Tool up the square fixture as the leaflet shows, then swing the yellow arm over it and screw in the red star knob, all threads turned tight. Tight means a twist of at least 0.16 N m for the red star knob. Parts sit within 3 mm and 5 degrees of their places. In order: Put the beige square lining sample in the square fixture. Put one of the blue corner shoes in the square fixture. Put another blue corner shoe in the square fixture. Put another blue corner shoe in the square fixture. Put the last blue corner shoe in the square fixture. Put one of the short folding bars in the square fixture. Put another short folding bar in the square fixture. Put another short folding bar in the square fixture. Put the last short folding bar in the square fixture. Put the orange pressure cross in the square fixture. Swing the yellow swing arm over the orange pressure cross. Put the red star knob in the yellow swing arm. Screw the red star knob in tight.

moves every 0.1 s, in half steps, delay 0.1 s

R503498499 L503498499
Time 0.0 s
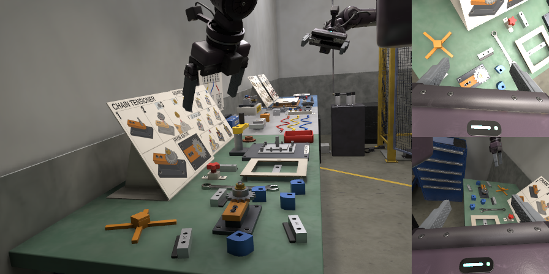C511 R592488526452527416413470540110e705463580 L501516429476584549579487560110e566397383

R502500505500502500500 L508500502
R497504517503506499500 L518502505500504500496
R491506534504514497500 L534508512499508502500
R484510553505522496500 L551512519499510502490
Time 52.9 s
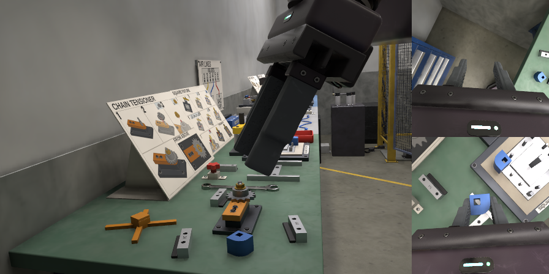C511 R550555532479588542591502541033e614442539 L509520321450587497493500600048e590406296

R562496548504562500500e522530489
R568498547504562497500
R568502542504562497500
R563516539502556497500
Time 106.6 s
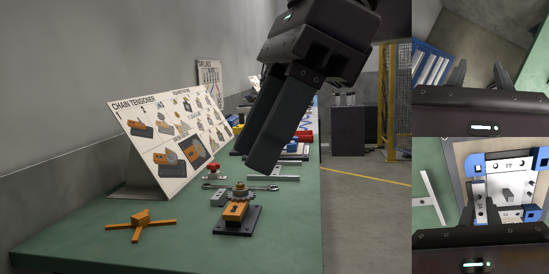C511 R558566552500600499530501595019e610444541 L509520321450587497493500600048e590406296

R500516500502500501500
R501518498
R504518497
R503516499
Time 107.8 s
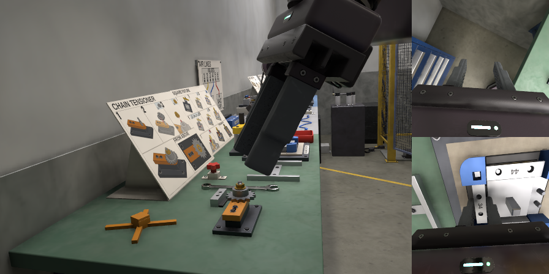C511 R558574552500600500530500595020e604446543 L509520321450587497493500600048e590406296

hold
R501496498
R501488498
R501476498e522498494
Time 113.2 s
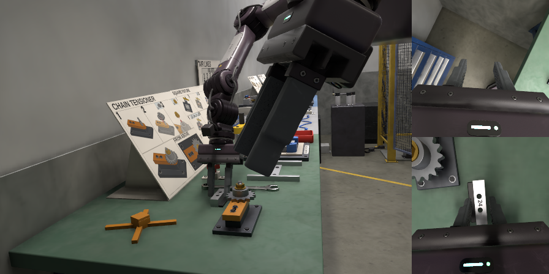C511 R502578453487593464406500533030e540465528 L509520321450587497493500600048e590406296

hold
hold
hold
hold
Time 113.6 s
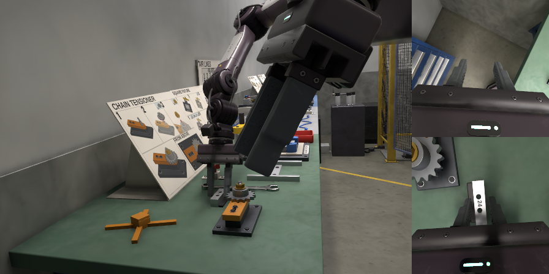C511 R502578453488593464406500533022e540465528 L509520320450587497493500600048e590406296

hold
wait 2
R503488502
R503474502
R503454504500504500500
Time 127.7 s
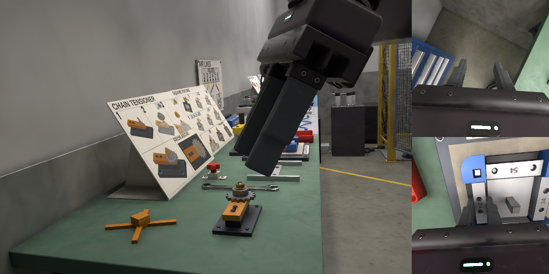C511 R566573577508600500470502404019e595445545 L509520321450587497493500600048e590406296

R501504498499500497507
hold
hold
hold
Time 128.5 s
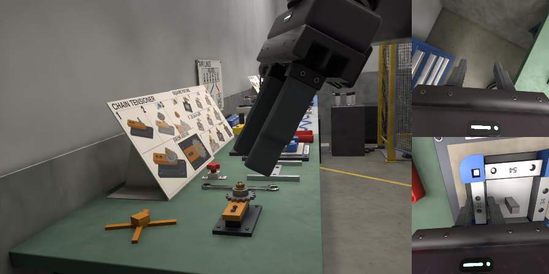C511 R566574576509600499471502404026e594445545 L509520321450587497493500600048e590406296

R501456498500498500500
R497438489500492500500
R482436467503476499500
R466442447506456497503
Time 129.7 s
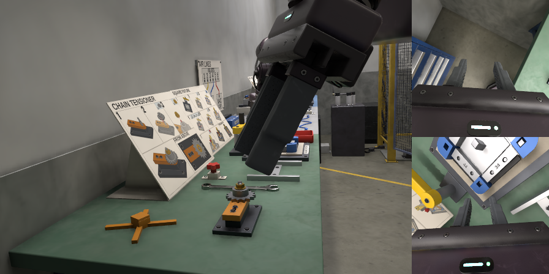C511 R540556545482592536558539429031e601437543 L509520321450587497493500600048e590406296

R445498422513440498500
R445500422508440493503
R447498423508442490500
R448498421509442491504
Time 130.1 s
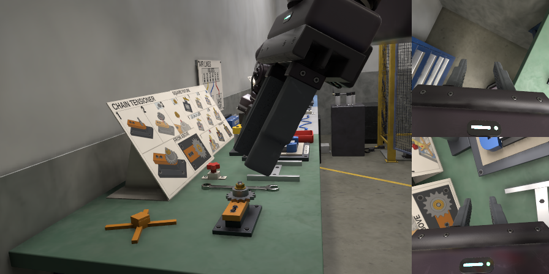C511 R528556528469589532584542466031e591441545 L509520321450587497493500600048e590406296

R448498421508440493500
R446498420508440493504
R448498421510442494500
R447498423512442495500
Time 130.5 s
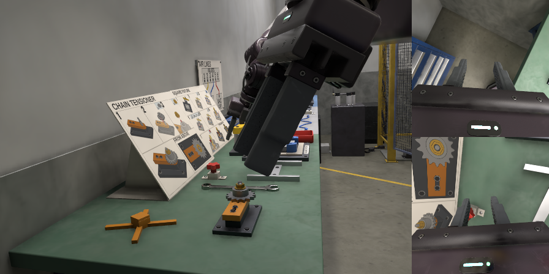C511 R514556508461590521592537516037e580449545 L509520321450587497493500600048e590406296

R447498423514442496500
R448498421513442498500
R449498419513442498500
R448498421514442499503
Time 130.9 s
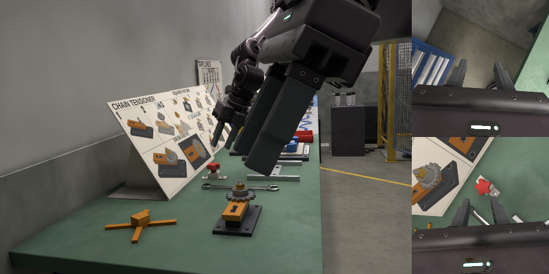C511 R502555490456589511576530558037e567457543 L509520321450587497493500600048e590406296

R448498421514442499500e429528475
R450498422516442500504
R449496424517442503500
R450498422517444503500
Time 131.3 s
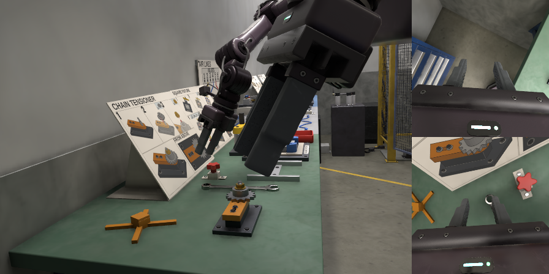C511 R490555472453588502542521589041e552463536 L508520321450587497493500600048e590406296

R450498422520444502500
R450498422521444503500
R449496424520444504500
R450496422518442505503e441502446
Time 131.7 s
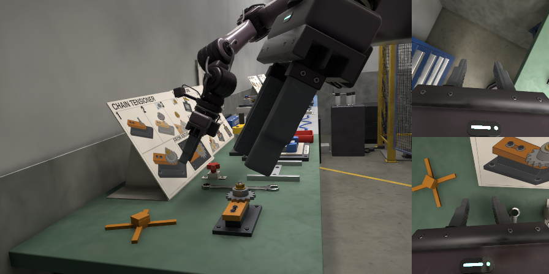C511 R478555455452588495499506600041e537467526 L508520320450587497493500600048e590406296

R450496422513442505500e448496450
R452498421506442506504e458496456
R453498419499440506500
R454502422495440504500
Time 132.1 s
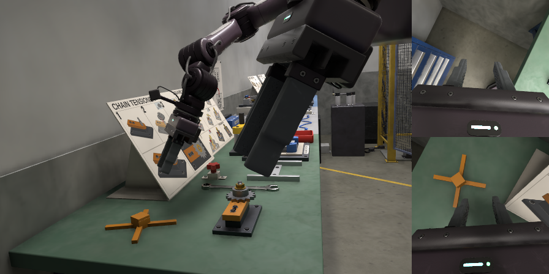C511 R468555439454587482461499592045e527466516 L508520320450587497493500600048e590406296

R462516433495446504500
R471534445495456504500
R484542466495474502500
R493542487497488501500
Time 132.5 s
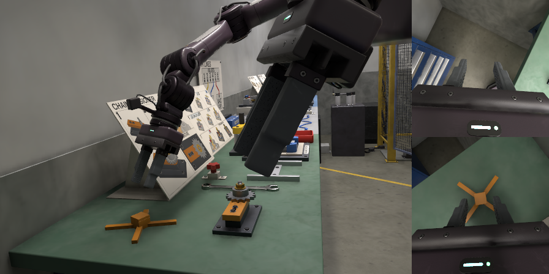C511 R459560424462585463430499571045e522469507 L508520320450587497493500600048e590406297

R501534498
R503520502
R503508504497500501500
hold
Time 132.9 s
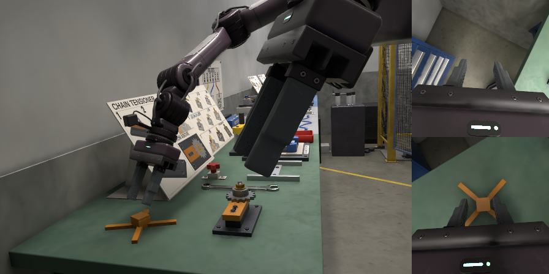C511 R459567423463585462427500569045e522471505 L509520320450587497493500600048e590406297

hold
hold
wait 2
R503500504
R502500505
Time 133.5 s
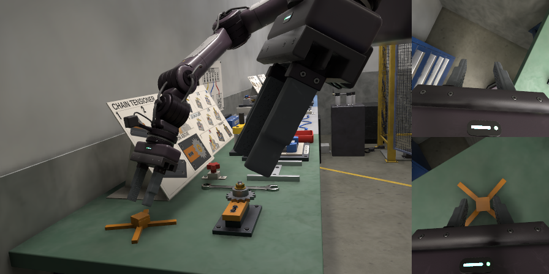C511 R459567423463584461427500569045e522472505 L509520320450587497493500600048e590406297

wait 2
R502498501
hold
R502504501
R499512502
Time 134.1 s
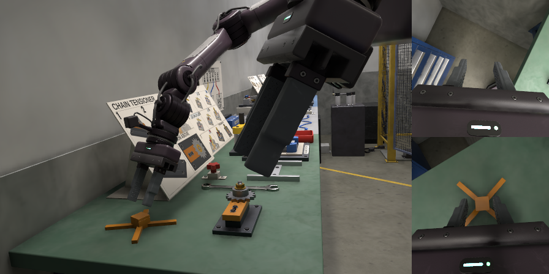C511 R458567424463584461427500569045e522472505 L509520320450587497493500600048e590406297

R498522503
R498530503
R501532503
R502528501
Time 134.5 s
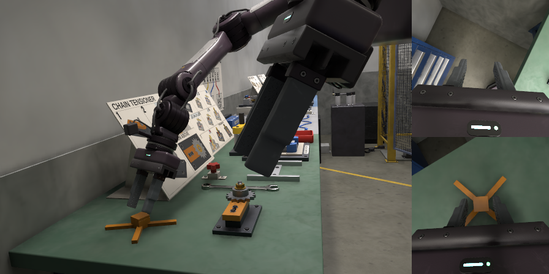C511 R458574424463584461427500569045e522475503 L508520320450587497493500600048e590406297

R502518501
R503510502
hold
R502500501
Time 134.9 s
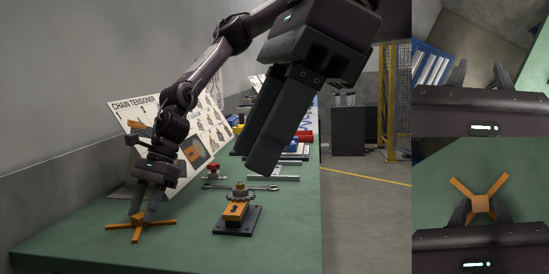C511 R458577424463584461427500569045e522477502 L509520320450587497493500600048e590406296

R502498501500500500471
hold
hold
hold
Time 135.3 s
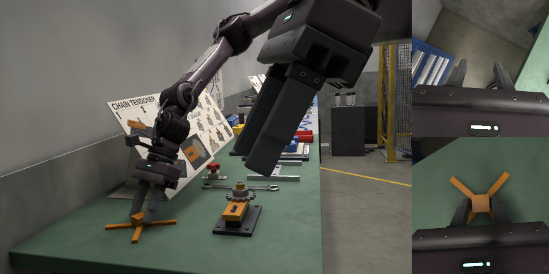C511 R458577424463584461427500569029e522477502 L509520320450587497493500600048e590406297

hold
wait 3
R501488503
R501474503
R503450502
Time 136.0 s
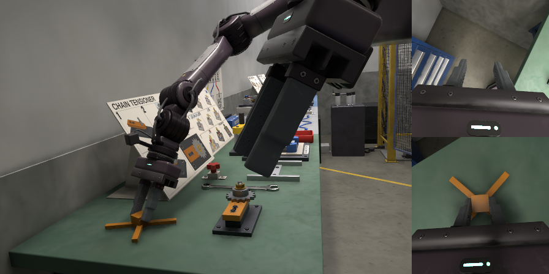C511 R458573424463584461427500569029e522475503 L508520320450587497493500600048e590406297

R508432507500502500500
R515416522502506501500
R528414541502510501500
R544428561503514502500
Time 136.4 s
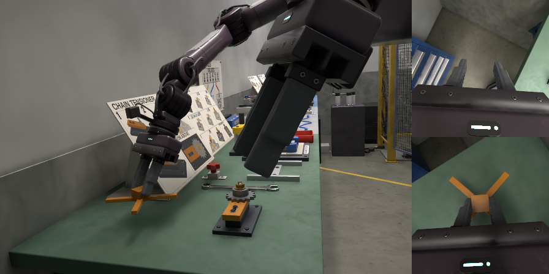C511 R461557428461585464431499572029e525467512 L508520320450587497493500600048e590406297

R556446577510518503500e540462563
R562466587514522503500
R563480592517526503500
R566492596520526502500
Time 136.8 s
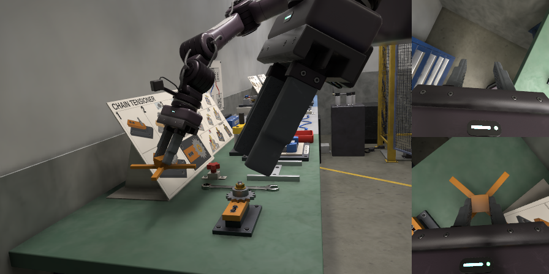C511 R474549447454586479443490582029e536461526 L509520321450587497493500600048e590406297

R568496595521526500500
R569498593515524497500
R569498593512524495500
R571500594509524496500
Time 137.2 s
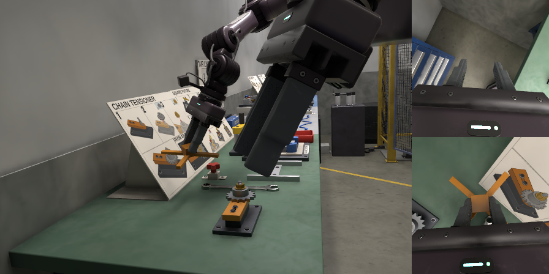C511 R489548467453588498459480589029e548458535 L508520320450587497493500600048e590406296

R571500594506522497500
R572500593505522496500
R570498592506522497500
R569496591506522497500
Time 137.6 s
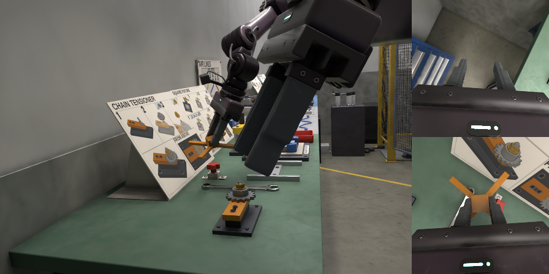C511 R506548490456589511476477594029e568454543 L509520321450587497493500600048e590406296

R570496589507522495500
R571498590507522495500
R571498590507524495500
R571496590510522494500e590476495
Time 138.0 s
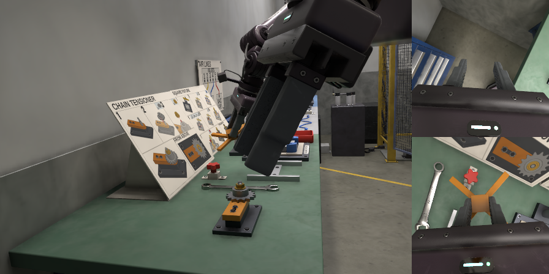C511 R521547510463590523492472596029e589447545 L509520321450587497493500600048e590406296

R571496590510522494500
R570496589505522496500
R572498588502522497500
R570498584493520505500e603456454
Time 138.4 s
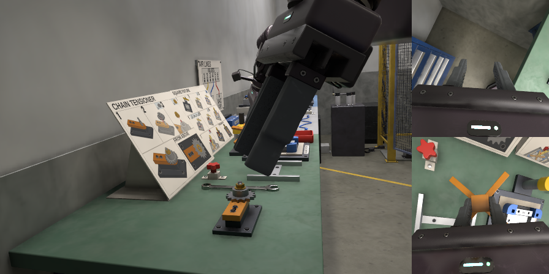C511 R535547528470590531505469595029e610439541 L509520321450587497493500600048e590406296

R566496583485516515500e609458439
R565494582478512522500e596456434
R563494581476512528500e557448447
R561494580476512530500e518444467
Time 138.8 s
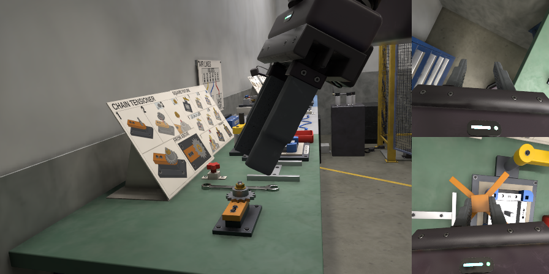C511 R549546546459589521520486597029e629429528 L509520321450587497493500600048e590406296

R560498581480512528500e492456489
R553514573488512518500e476480510
R542534556493510508500e474510522
R527544533499506502500
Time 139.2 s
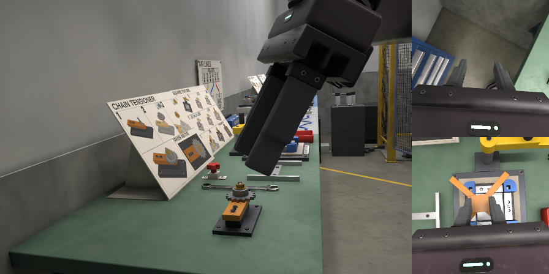C511 R560550562448584515529500596029e625425529 L509520321450587497493500600048e590406296

R513544514502504501500
R505534503
R503520499
hold
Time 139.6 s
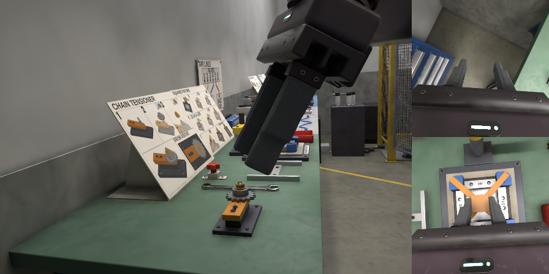C511 R562558564448584517530499595029e623431532 L509520321450587497493500600048e590406296

hold
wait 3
R502500497
hold
hold
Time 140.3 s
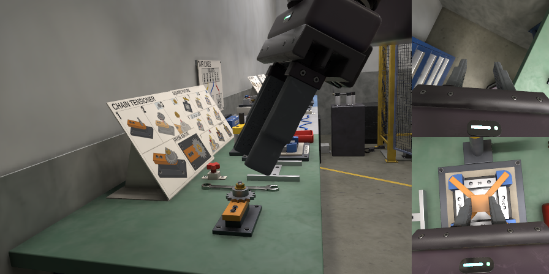C511 R562558564448584517530499595029e623431532 L509520321450587497493500600048e590406296

hold
R502502501498500499500
R502506501
R502510501
R502514501499500502500
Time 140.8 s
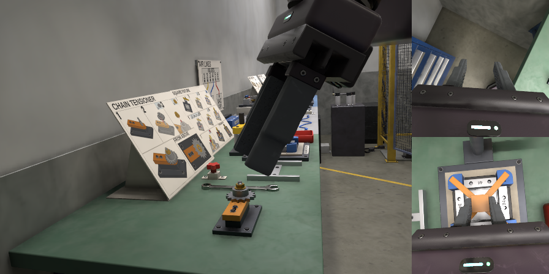C511 R561559564449584516530500595029e622432533 L509520321450587497493500600048e590406296

R500516500
R501516498
R503514499
R503510499
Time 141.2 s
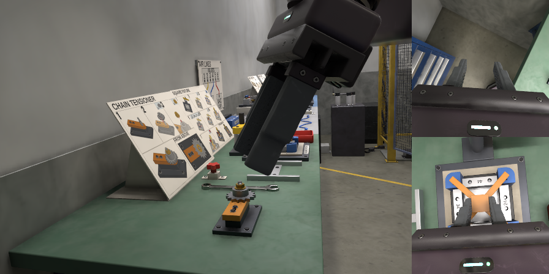C511 R561563564448584516530501595029e621435535 L509520321450587497493500600048e590406296

R501504498
hold
R504500497
hold
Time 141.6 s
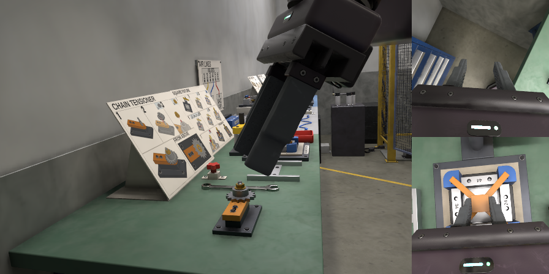C511 R561564564449584516530500595029e620436535 L509520321450587497493500600048e590406296

R503500499500500500511
hold
hold
hold
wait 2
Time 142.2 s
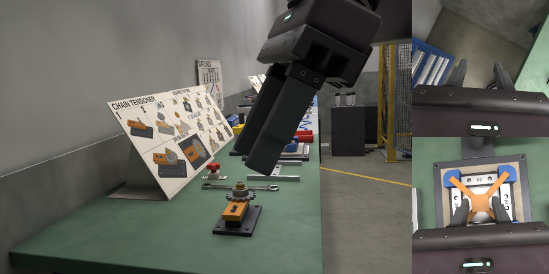C511 R561564564449584516530500595040e620436535 L509520321450587497493500600048e590406296

hold
R501488498
R501474498
R499454497e517468482
R490440494e520458477
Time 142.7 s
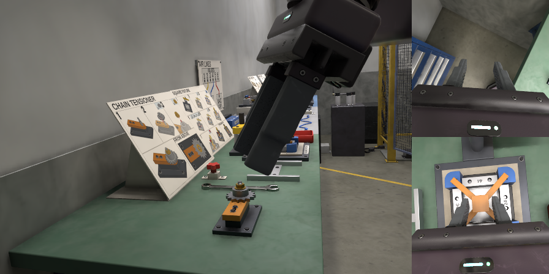C511 R561559564449584516530500595040e622431533 L509520321450587497493500600048e590406296

R461440483501500498500e503462486
R431448471504502493500e488470498
R413464468510504485500e473488512
R408476476518506480500e458506527
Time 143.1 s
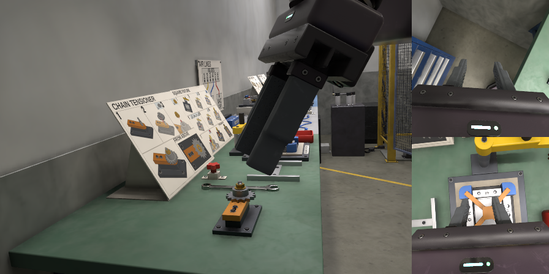C511 R550548560452586519531496595040e620425532 L509520321450587497493500600048e590406296

R417472509521508479500e451516530
R432464545518506485500e456518526
R458462572503500499500e483506509
R482462591490496515500e509502496
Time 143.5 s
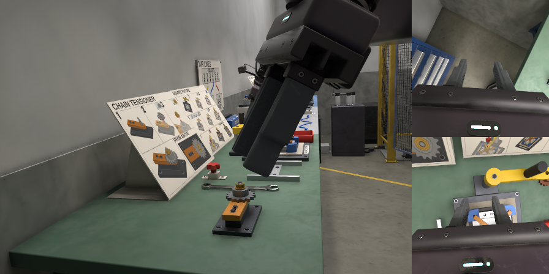C511 R532541567463588531534482592040e613428537 L508520321451587497493500600048e590406296

R494462597483494523500e516508495
R498464595482492524500
R499474589488494518500
R501488576492496510500
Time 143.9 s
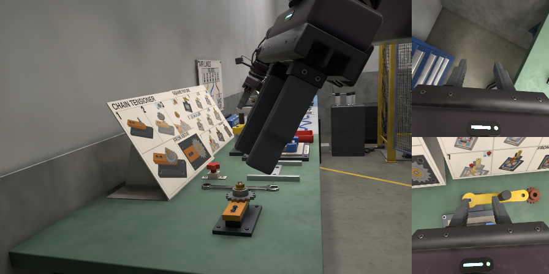C511 R531534588449584518531498595040e614430537 L509520321450587497493500600048e590406296

R501510551497498505500
R502530529
R503530511
R504518500
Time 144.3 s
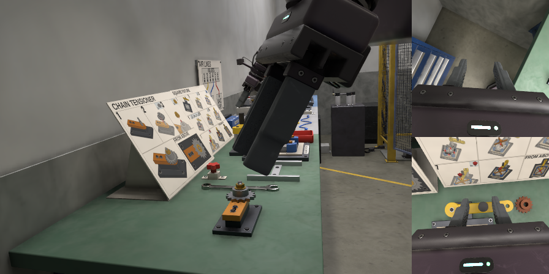C511 R530539596447583516530501595040e609434540 L508520321451587497493500600048e590406296

hold
hold
hold
hold
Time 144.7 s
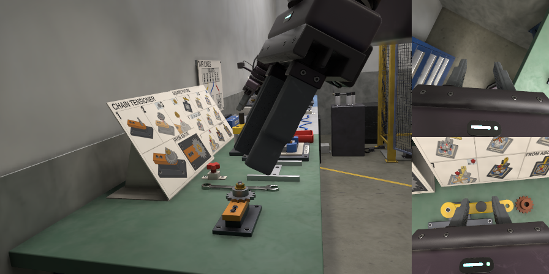C511 R531540596447583516530500595040e609434540 L509520321450587497493500600048e590406296

R501506498
R503514499
R503524499
R500530500e490518506
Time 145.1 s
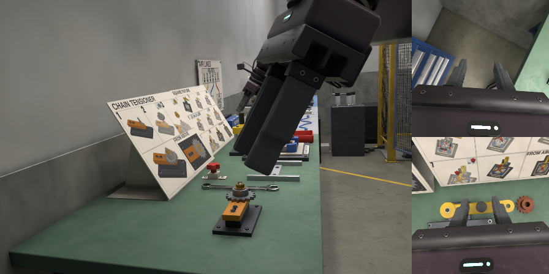C511 R531542596447583516530500595040e607436541 L509520321450587497493500600048e590406296

R501532498e490520506
R501528498
R503518499
R504510497
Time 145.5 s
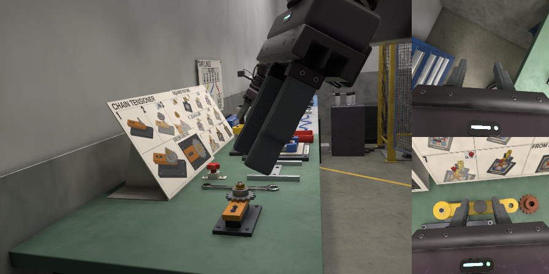C511 R530549596447583516530500595040e605440542 L509520321450587497493500600048e590406296

R504504497
hold
hold
R503498499500500500469
hold
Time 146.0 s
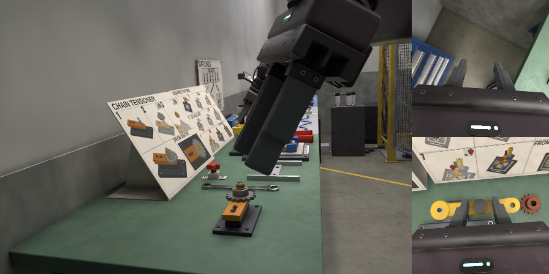C511 R531550596447583517530500595040e604440542 L509520321450587497493500600048e590406296

hold
hold
hold
hold
hold
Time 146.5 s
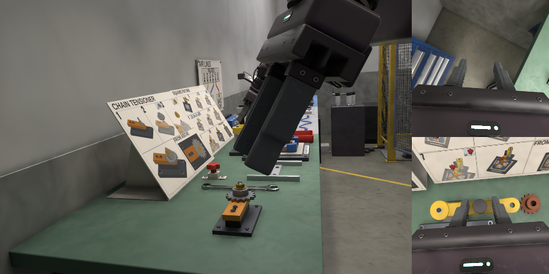C511 R531551596447583516530500595027e604440542 L509520321450587497493500600048e590406296

hold
hold
hold
R505498498500506500500
R509498496500512500500
